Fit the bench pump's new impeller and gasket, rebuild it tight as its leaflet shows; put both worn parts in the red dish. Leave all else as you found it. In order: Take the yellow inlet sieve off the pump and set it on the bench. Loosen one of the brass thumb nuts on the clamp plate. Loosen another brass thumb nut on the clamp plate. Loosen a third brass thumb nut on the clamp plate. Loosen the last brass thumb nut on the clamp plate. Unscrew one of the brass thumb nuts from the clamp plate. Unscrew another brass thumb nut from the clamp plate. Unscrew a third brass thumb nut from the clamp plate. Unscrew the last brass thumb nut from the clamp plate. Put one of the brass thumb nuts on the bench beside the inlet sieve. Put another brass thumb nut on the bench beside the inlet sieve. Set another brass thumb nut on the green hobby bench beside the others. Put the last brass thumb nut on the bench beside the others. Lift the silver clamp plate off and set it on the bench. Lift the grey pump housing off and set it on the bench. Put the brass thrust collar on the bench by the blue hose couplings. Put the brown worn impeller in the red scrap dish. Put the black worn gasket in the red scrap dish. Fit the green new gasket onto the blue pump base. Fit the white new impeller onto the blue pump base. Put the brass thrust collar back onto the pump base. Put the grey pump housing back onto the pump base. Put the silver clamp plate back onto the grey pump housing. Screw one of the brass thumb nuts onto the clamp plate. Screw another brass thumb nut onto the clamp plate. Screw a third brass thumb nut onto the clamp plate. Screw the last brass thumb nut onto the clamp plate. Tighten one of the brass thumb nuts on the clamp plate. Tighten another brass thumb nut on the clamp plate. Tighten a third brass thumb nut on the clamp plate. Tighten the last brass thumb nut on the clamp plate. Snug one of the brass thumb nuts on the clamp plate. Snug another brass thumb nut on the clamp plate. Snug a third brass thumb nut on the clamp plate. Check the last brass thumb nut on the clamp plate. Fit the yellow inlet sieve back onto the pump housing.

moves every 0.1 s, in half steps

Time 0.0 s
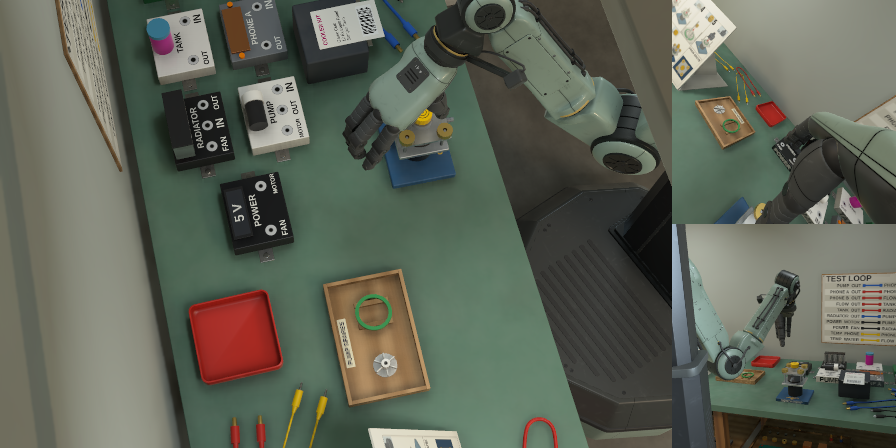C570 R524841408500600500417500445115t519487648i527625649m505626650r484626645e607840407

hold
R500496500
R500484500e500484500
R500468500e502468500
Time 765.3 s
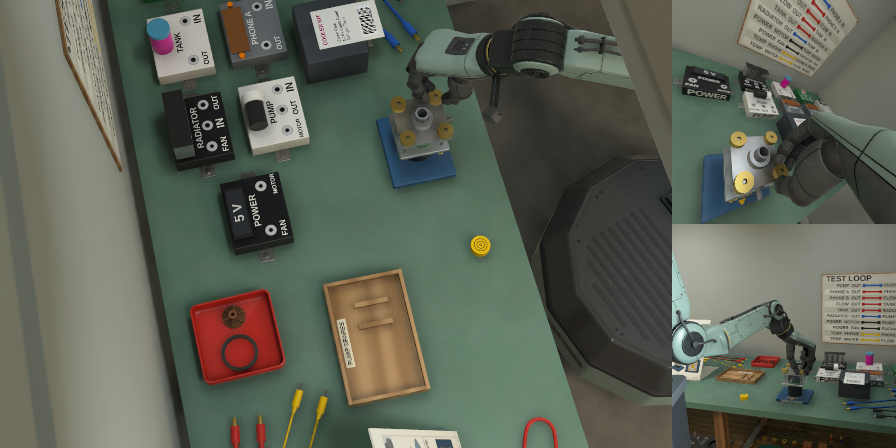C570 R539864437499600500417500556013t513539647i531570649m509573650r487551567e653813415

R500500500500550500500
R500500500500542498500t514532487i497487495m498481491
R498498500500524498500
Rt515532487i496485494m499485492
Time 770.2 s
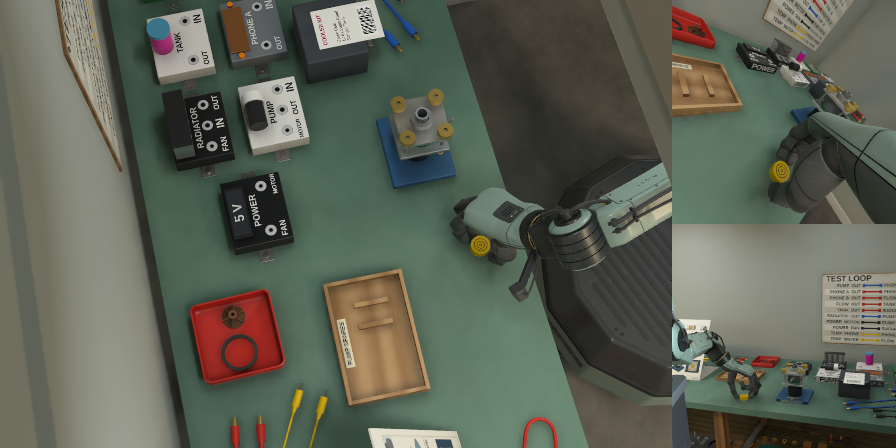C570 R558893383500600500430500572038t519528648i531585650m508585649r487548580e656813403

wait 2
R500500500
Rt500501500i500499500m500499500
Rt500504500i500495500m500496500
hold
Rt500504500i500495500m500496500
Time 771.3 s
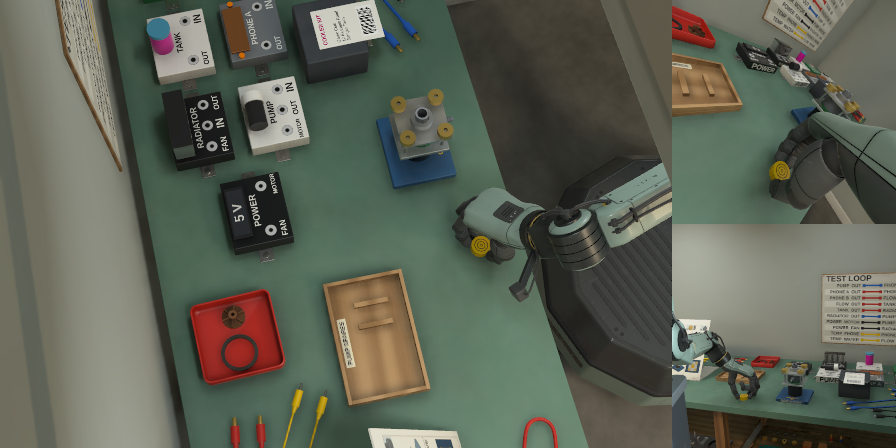C570 R558893383500600500430500572027t519532649i531577650m508578650r487548580e656813403

Rt500501500i500498500m500501500
Rt501512498i500493499m500498499r500500498
Rt501520495i499490497m500495497r500500496
Rt501512497i499494498m500495498
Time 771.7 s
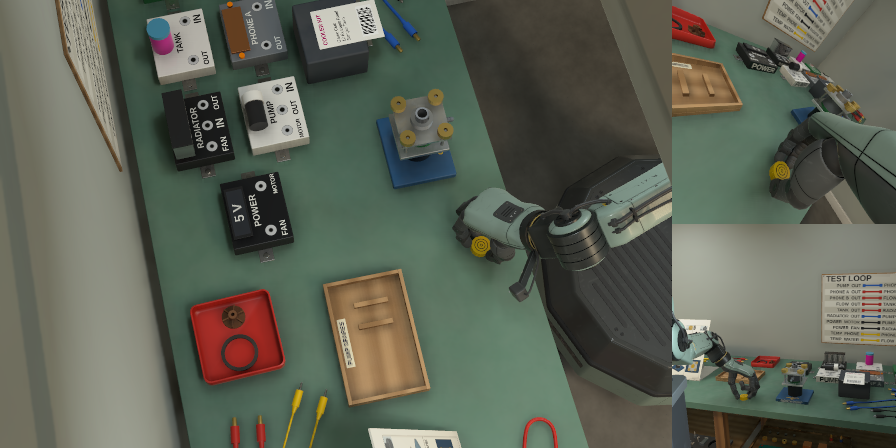C570 R558893383500600500430500572024t519534648i531576650m508578649r487548578e656813403

Rt501512497i499493498m500494498r500500496
Rt502514497i498492498m500493498r500500497
Rt502516496i498491498r500500497
Rt502517495i498490497m499492497r500501497
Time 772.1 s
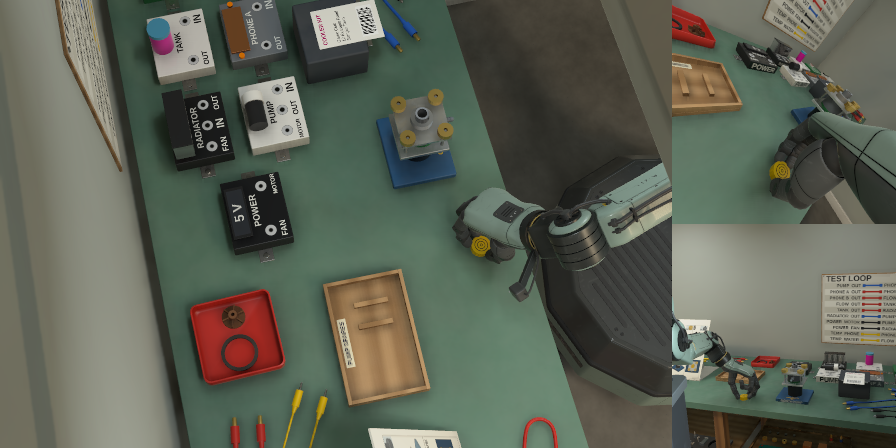C570 R558893383500600500430500572024t519534648i531576650m508577649r487549574e656813403

Rr500501497
Rr500501497
hold
Rt502517496r500501497
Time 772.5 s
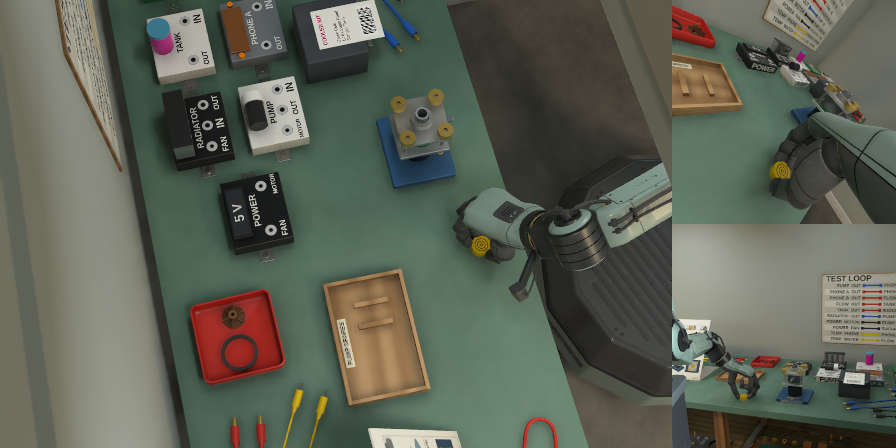C570 R558893383500600500430500572023t519534648i531576650m507577649r487550570e656813403

hold
hold
R500498500r500501499
R500494500
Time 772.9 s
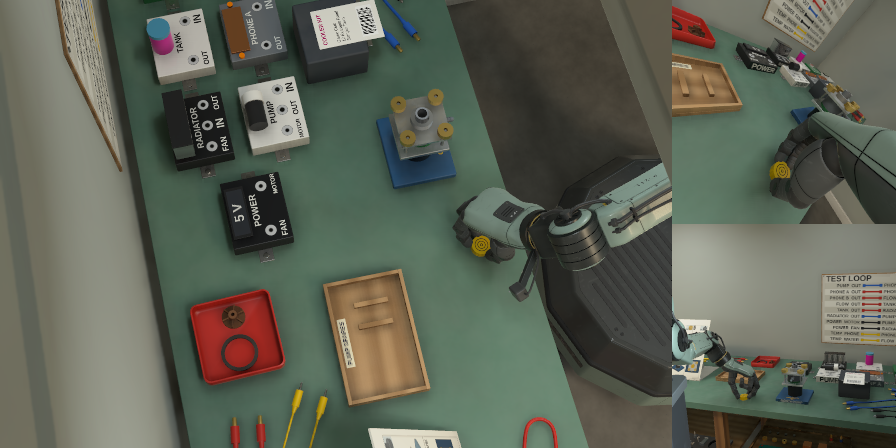C570 R558893383500600500430500572023t519534648i531576650m507577649r487551567e656813403

R500492500
R500490500
R500486500
R500482500
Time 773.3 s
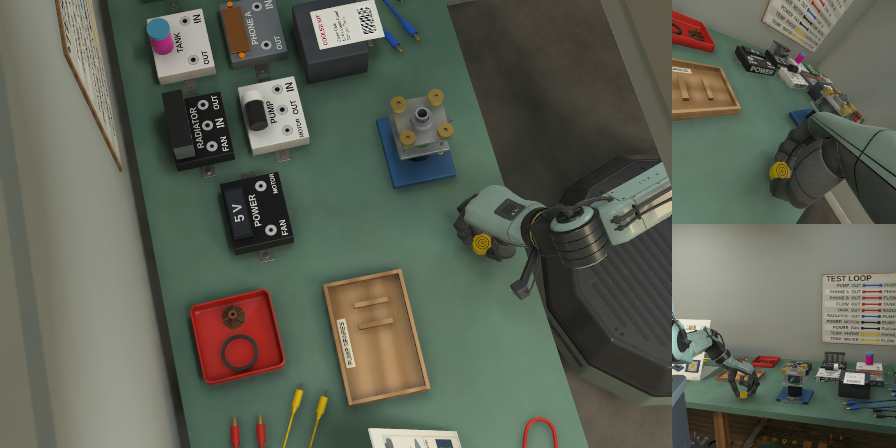C570 R558890383500600500430500572023t519534648i531576650m507577649r487551567e656813404

R500480500
R500478500
R500478500
R500486500
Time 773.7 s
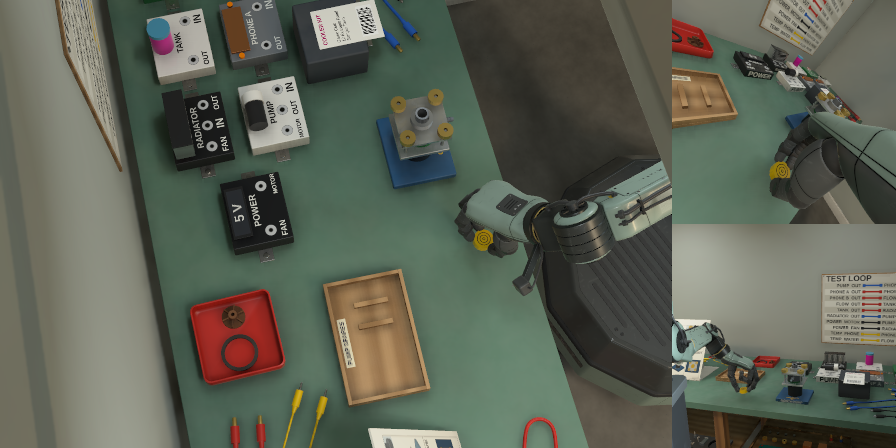C570 R558885383500600500430500572023t520534648i531576650m507577649r487551567e657813404

hold
hold
R500500500
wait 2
R498480504500492500500
R495458510500482500500
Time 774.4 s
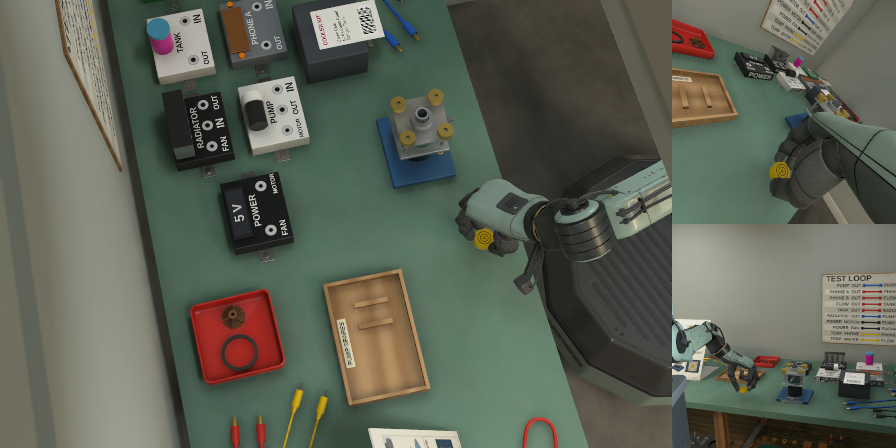C570 R558883383500600500429500570023t520534648i531576650m507576649r487551567e658813405

R490440521500474500500t501517495m500493498
R483428533500468500500t501520494i499489497m500492497
R476426544500462500500t501522493i498488496m500491497
R469428553500460500500t502525492i498487496m500489496
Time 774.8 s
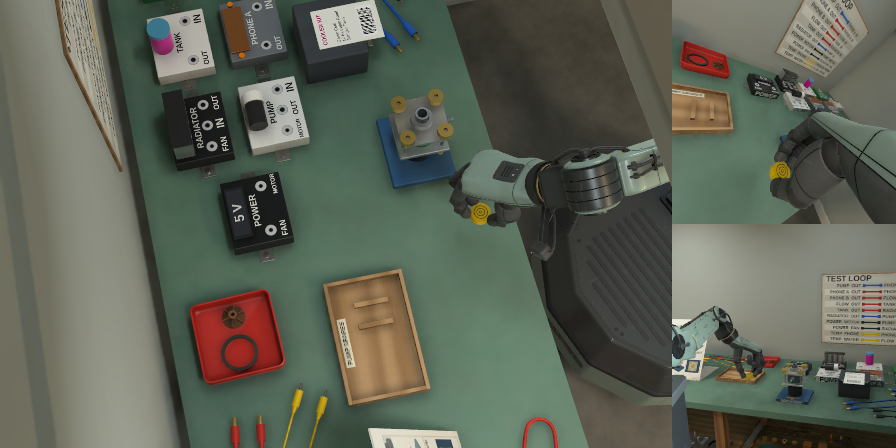C570 R554868390500600500414500551023t519534648i531575650m508577649r487551567e663814409

R464436563500460500500
R460444569500460500500
R457452572500460502500
R457460576502460502500
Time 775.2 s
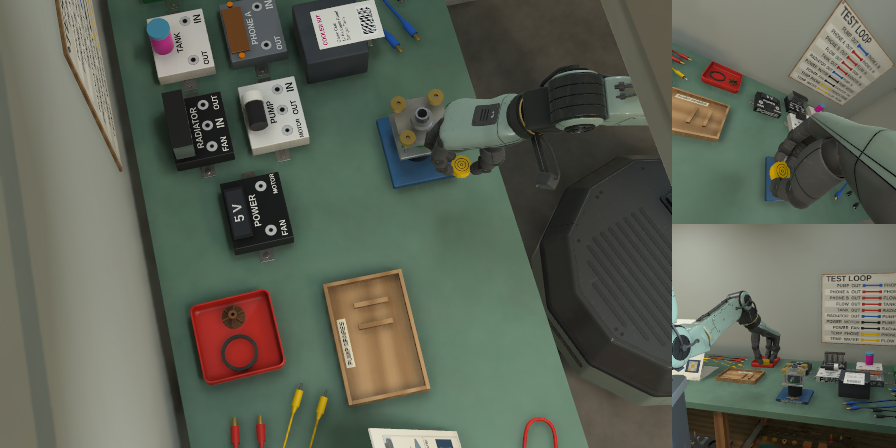C570 R546856405500600500402500522023t519534648i531575650m508577649r487551567e660814412

R456468580502462500500
R456480582500462500500
R459498575500464502500
R466514561502470502500
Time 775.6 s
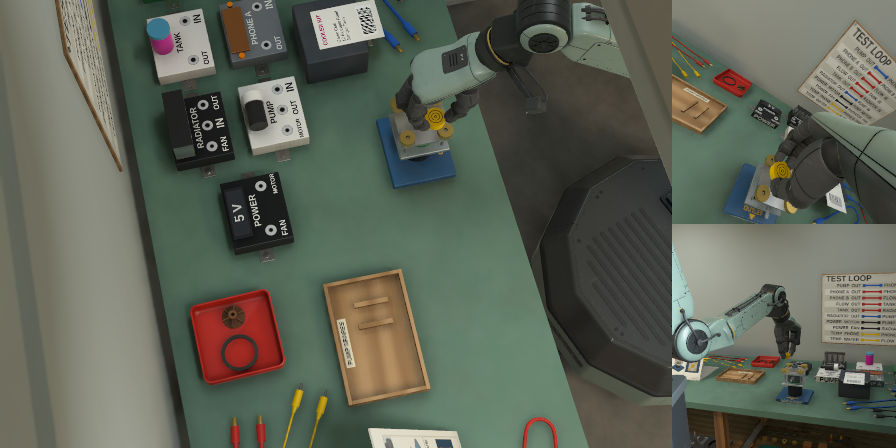C570 R536851423500600500400500492023t519534648i531575650m508577649r487551567e649812417

R481524536502480500500
R493526513
R500518502500498500500
hold
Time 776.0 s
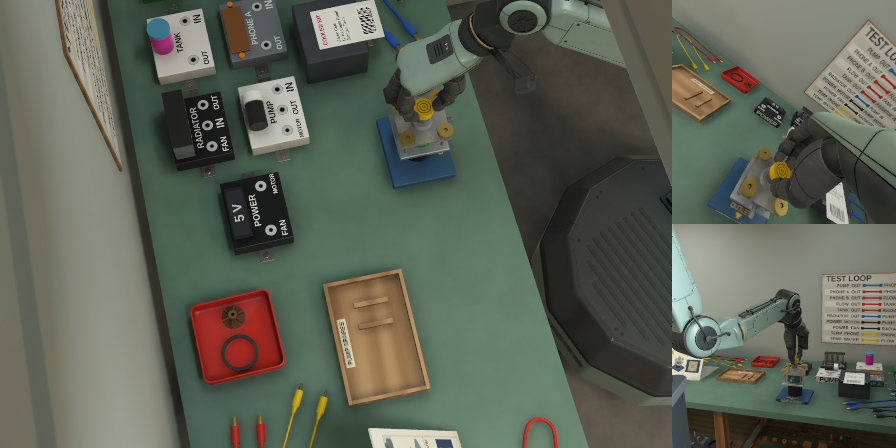C570 R533856428500600500402500483023t519534648i531575650m508577649r487551567e645811419

hold
hold
hold
hold
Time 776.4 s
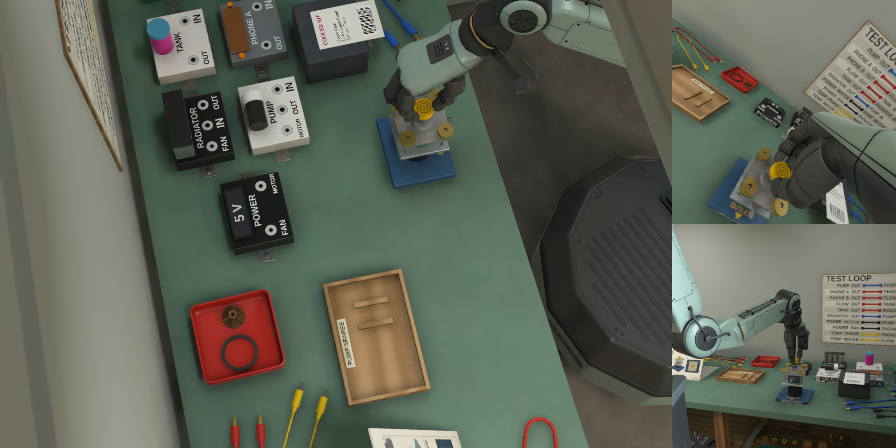C570 R533856428500600500401500483023t519534648i531575650m508577649r487551567e645811419

R500502500
R500504500
R500506500
R500506500
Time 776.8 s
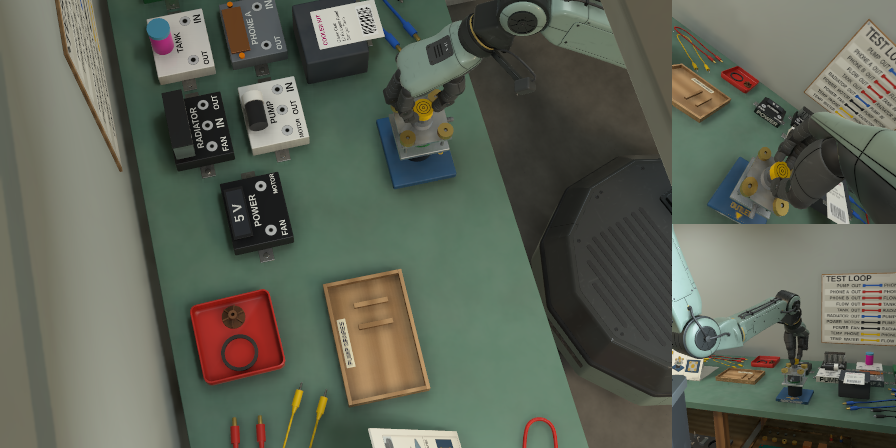C570 R533857428500600500401500483023t519534648i531575650m508577649r487551567e645811419

R500506500
R500506500t504524493
R500506500
R500506500
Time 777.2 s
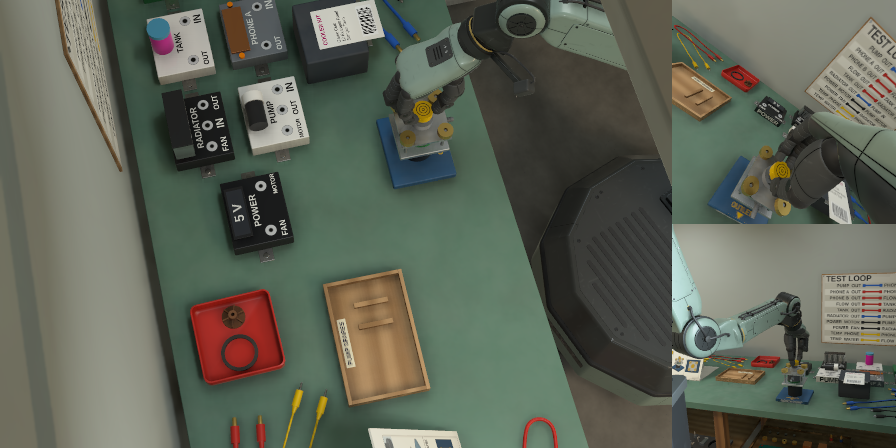C570 R533859428500600500401500483023t520534648i531575650m508576649r487551567e646811419

R500506500
R500506500
hold
hold
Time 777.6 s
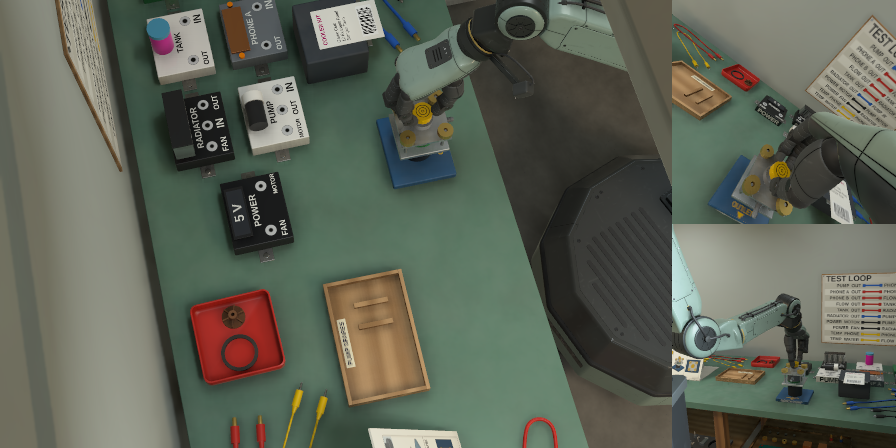C570 R533860428500600500401500483023t520534648i531575650m508576649r487551567e646811419

hold
R500504500t503533488i497482494m500485494
R500508500t504535486i497481493m500484493
R500508500t504537486i497479493m499483493
R500508500
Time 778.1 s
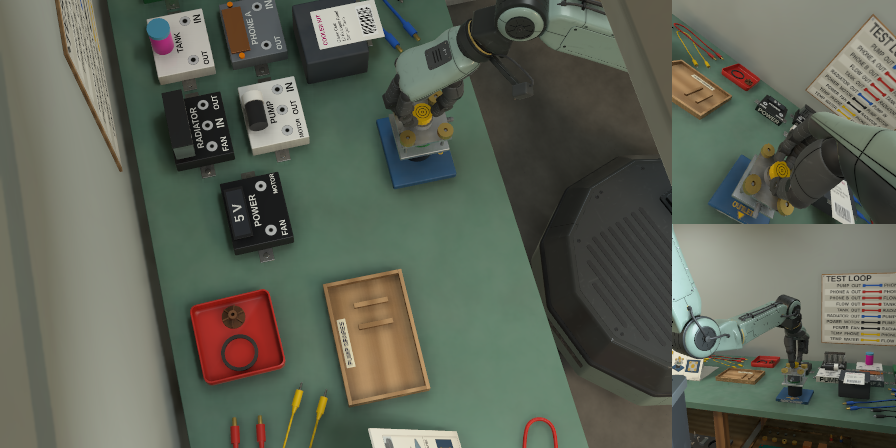C570 R533861428500600500401500483022t520535648i532575650m508576649r487551567e646811419

R500514500
R500518500
R502520500
R502524500
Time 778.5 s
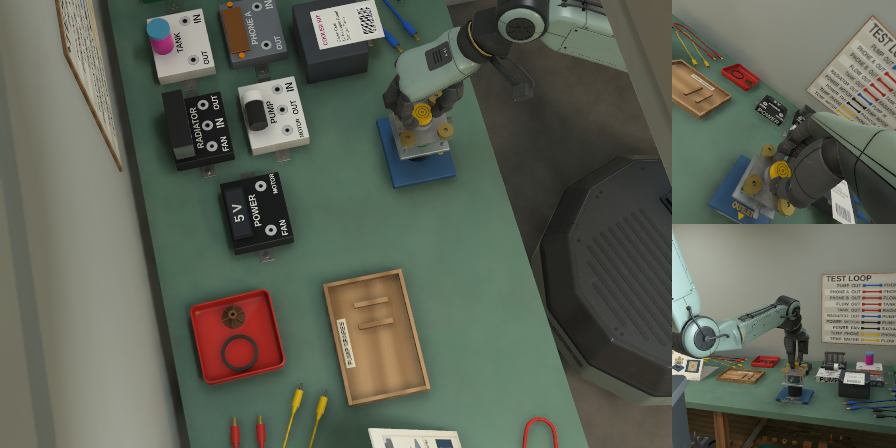C570 R533861428499600500401499483021t520534648i532574650m507575649r487551567e646811419

R502526500
R500526500
R500526500500498498500
hold
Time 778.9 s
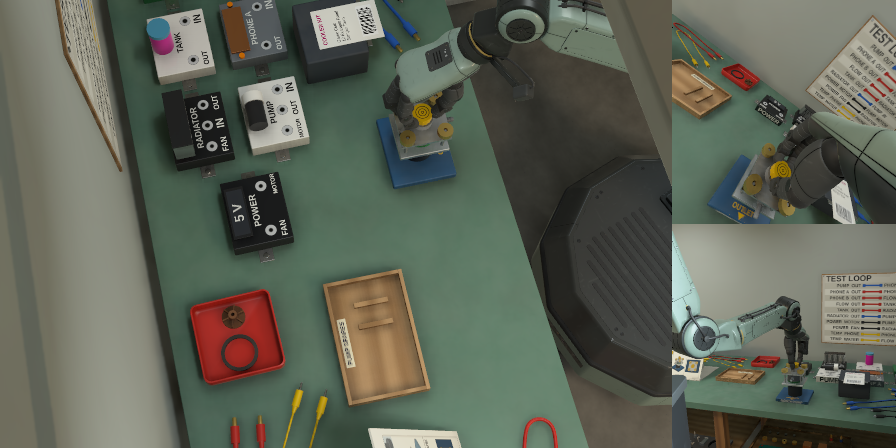C570 R533861428499600500402499482021t520534649i532573650m507575649r487551567e646811419

hold
R502520500
R502514500
R500508500
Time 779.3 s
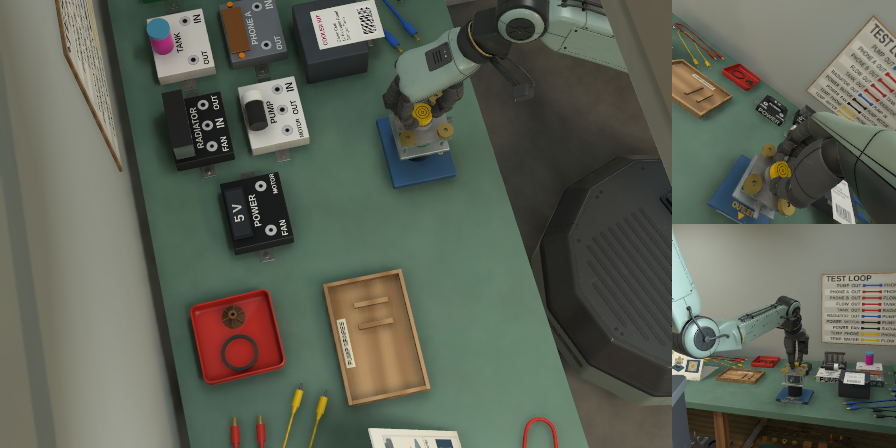C570 R533861428499600500402500482021t520534649i532573650m507575649r487551567e646811419

R502504500
R502500500
R500498500
R500498500
hold
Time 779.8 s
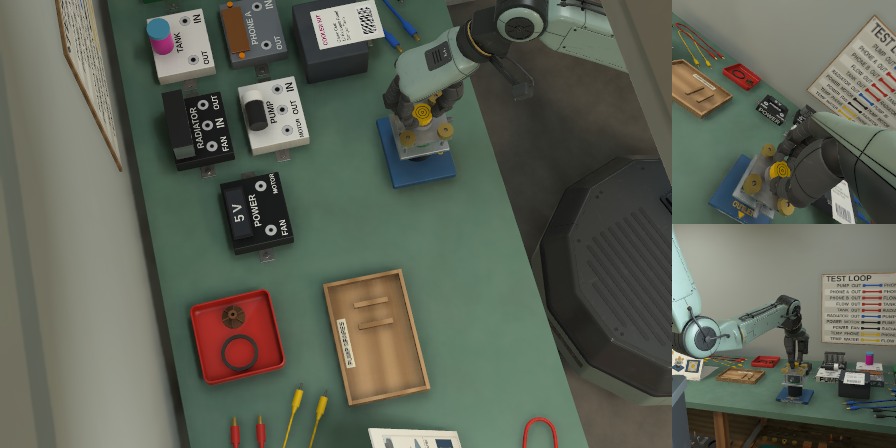C570 R533861428500600500402500482021t520535649i532574650m507576649r487551567e646811419

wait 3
R500498500
hold
hold
R500492500
R500484500
R500478500i495481493m500482492
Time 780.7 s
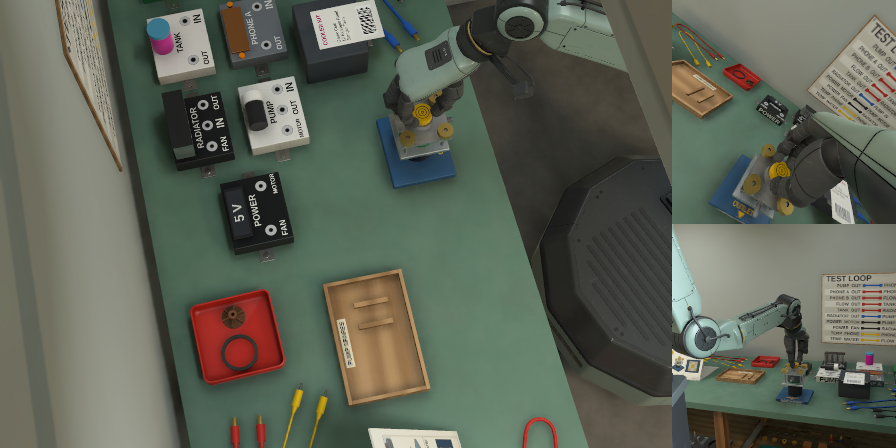C570 R533860428501600500402501482021t520535649i533574650m507577650r487551567e646811419

R500472502
R500472502
R504492500t503524489i498486494m500485493
Rt503517492i498487495m500493498
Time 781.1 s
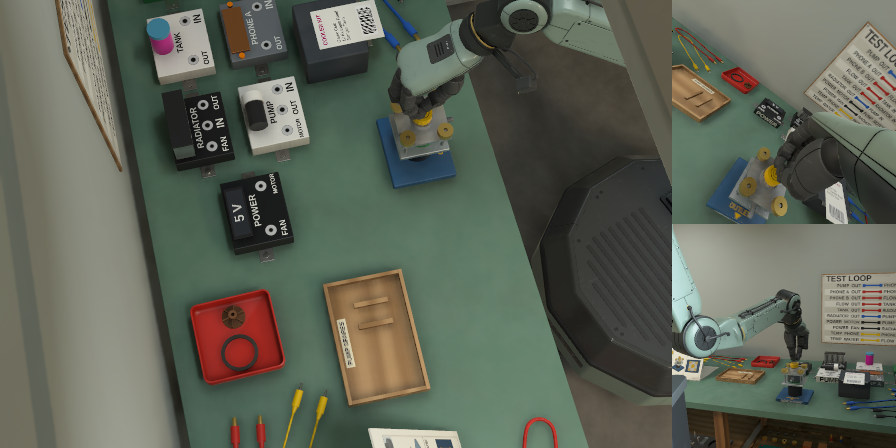C570 R533856428500600500402500482000t521556643i530565648m507563644r487551567e645810419

Rt499484506i501505502m501508505r500497513
Rt499488506i501502502m501505505
Rt499493505i501500502m501502504
Rr500500503
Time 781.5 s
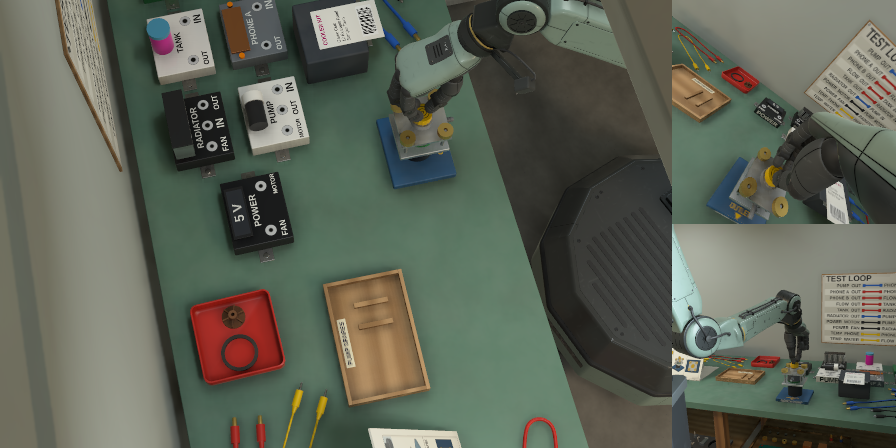C570 R533857428500600500402500482002t520545648i531567650m508567650r487548580e645810419

Rt500505500i500496500m500495500
Rt500504500i500496500m500498500
R498498500t500505498i500497499m499498499r500500499
R500486500t500494500i500508500m500508500
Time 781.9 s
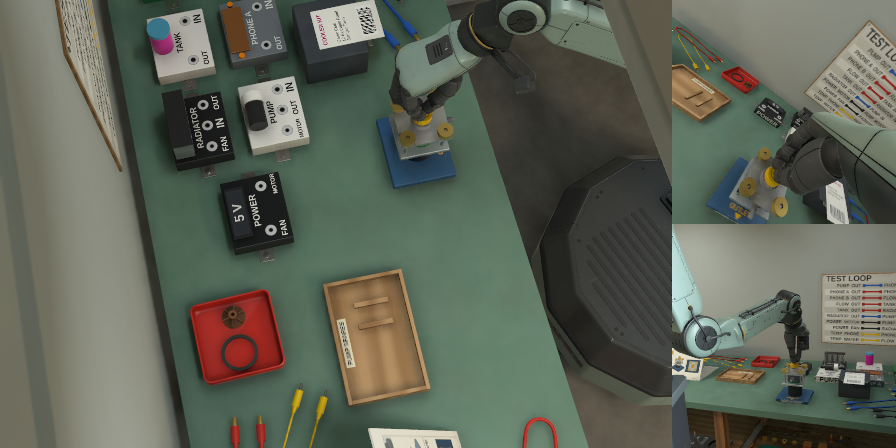C570 R533856428500600500402500482000t520550648i531563650m508564649r487548580e645810419

R500476500t500478501i502521501m500523501
R500476502t500468501i501526501m500529501r500500501
R500482502t500474500i500523500m500523500r500500501
Ri499514499m500512499
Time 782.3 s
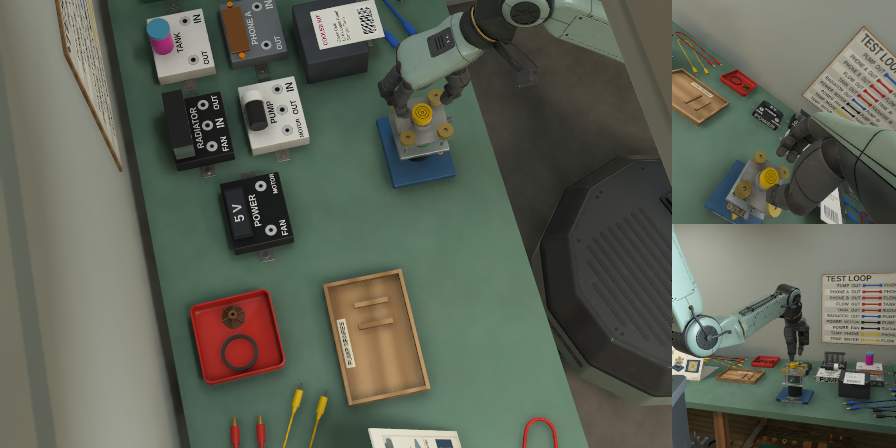C570 R533852428500600500402500482053t520519649i531591650m508593650r487548580e645810420

R498498500
hold
hold
hold
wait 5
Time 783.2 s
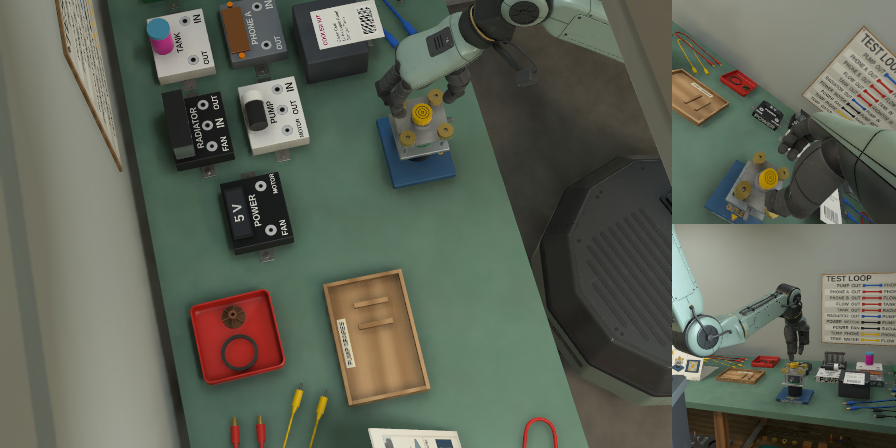C570 R533852428500600500402500482060t519517648i531595650m508595650r487548580e644810420

R502506500t500505500i500496500m500497500
R502512500t500507500i500493500m500493500
R502514500i500495500m500490500
R502510500t500504500i500495500m500495500
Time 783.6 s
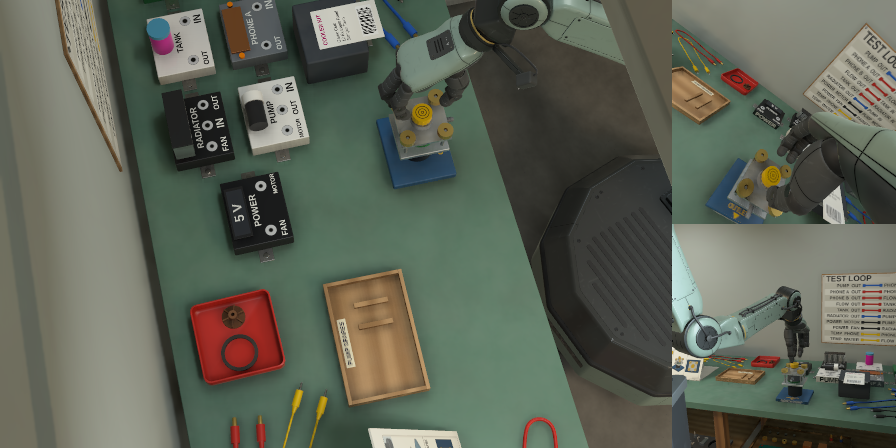C570 R533854428500600500402500482047t520523648i531590650m508587650r487548580e645810420

R502506500t500503500i500495500m500496500
Rt500503500
Rt500499500i499500500m500500501
Rt500508499i499496499m500496499r500500498
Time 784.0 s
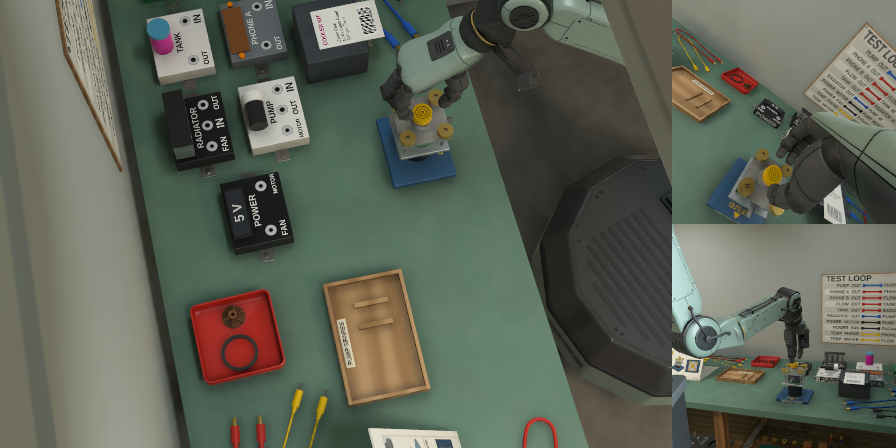C570 R533855428500600500402500482042t520525649i531586650m508586650r487548580e645810420

R500502498t500501500i500499500m500499500r500500499
R500514498t500505500i500497500m500497499
R500528500t500498501i500502501m500502501r500500501
R500530500
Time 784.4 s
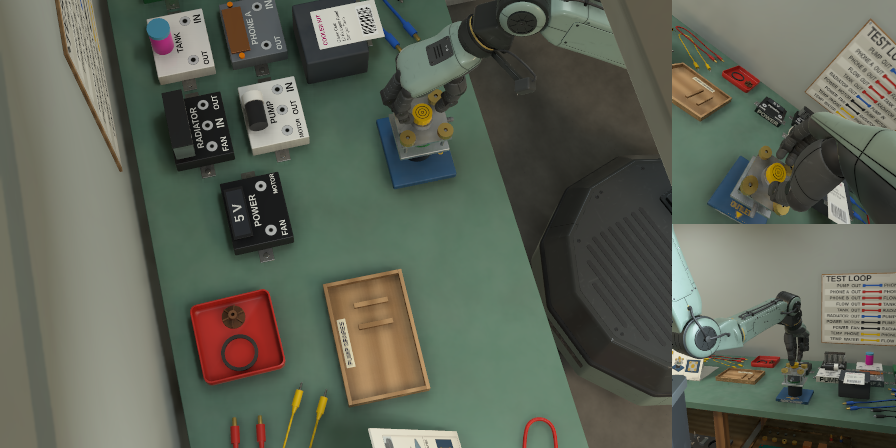C570 R533859428500600500402500482037t520528649i530584650m508584650r487548579e645811419

R500524500
R500512500
hold
hold
Rt500505500i500495500m500496500
